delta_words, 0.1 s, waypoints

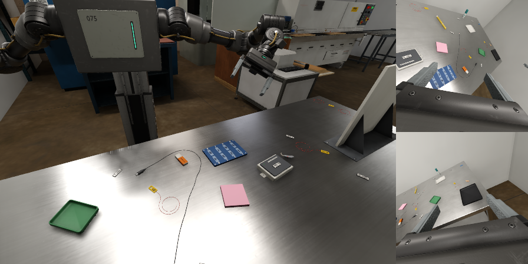R -742 260 462, 38 40 -84, -93 17 -34, 110. L 185 221 606, -47 54 -70, -87 -40 28, 110. Base. Camera 497, 2 59 81, 100 -3 0

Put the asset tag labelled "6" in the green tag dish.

R up 1 away 1 tipaway 0 L up 1 away 3 tipaway 0 B508500482
